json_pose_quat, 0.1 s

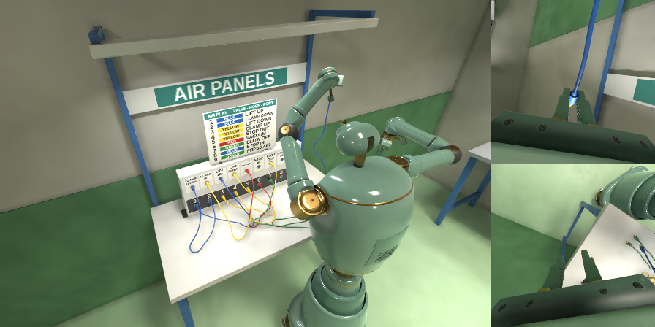R 323 -498 277, 15 14 -98, -64 77 1, 31. L 469 -199 722, 60 -73 -31, 77 63 1, 14. Base. Camera -475 731 1079, 76 -34 -55, -44 -90 -4
{"right": {"position": [0.323, -0.498, 0.277], "rotation": [0.093, -0.340, 0.935, 0.041], "gripper": 0.031}, "left": {"position": [0.469, -0.199, 0.722], "rotation": [0.531, 0.349, 0.732, -0.247], "gripper": 0.014}, "base": [0.000, 0.000, 0.000]}

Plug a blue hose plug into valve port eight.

{"left": {"gripper": 0.000}}
